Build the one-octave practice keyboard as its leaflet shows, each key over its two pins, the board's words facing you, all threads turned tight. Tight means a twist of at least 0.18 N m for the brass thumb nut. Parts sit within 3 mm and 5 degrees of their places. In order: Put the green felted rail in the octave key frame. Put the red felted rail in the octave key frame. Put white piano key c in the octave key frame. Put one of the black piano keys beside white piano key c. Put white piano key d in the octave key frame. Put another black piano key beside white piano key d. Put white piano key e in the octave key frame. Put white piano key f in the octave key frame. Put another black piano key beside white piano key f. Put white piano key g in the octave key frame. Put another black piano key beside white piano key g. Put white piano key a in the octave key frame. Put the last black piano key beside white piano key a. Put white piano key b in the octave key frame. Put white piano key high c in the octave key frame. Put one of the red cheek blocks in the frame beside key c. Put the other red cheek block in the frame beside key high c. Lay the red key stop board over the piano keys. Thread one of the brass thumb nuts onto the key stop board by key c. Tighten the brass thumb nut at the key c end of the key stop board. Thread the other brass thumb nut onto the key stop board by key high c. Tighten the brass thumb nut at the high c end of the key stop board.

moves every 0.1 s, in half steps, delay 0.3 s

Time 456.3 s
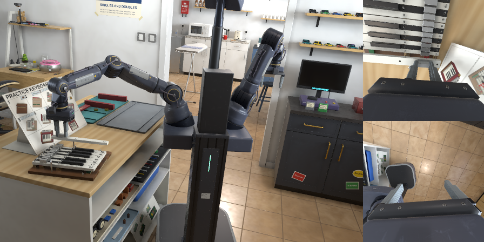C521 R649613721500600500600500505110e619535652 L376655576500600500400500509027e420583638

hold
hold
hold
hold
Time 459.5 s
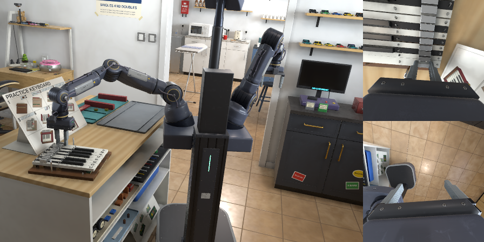C521 R649613721500600500600500505110e619535652 L375664576500600500401500510027e418587639

hold
L502498500500500500510
L502498500500500500508
hold
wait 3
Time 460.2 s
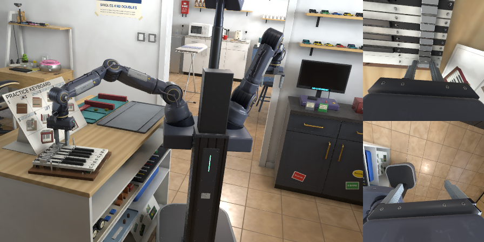C521 R649613721500600500600500505110e619535652 L375664576500600500401500510037e418587639

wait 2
L502480500
L503462504
L508446525500506500500
L511444553500512500500
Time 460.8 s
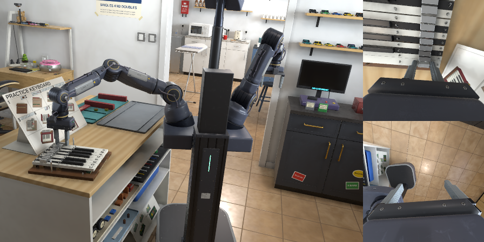C521 R649613721500600500600500505110e619535652 L375663576500600500401500510035e419587639

L514458585500518500500
L517478609500524498500
L519492623500526498500
L519498623500526500500
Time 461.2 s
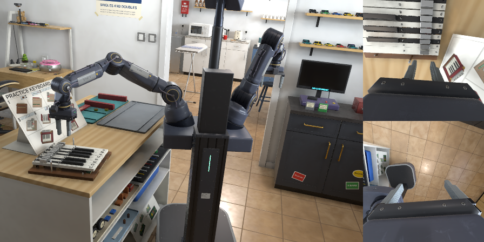C521 R649613721500600500600500505110e619535652 L377653587500600500402500518035e422576648

L519498625500528500500e546446570
L521498622500528498500e549452562
L521498624502528498500e552454551
L519498623502528500500
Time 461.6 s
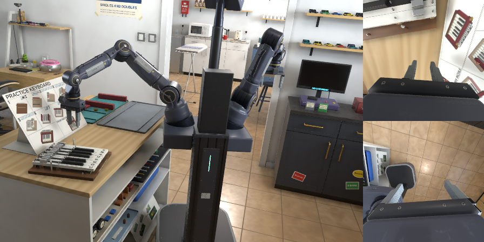C521 R649613721500600500600500505110e619535652 L380652613499600499407500537035e431563665

L519500623500528500500
L519500623500528498500
L519498623502526498500
L519498625502526500500
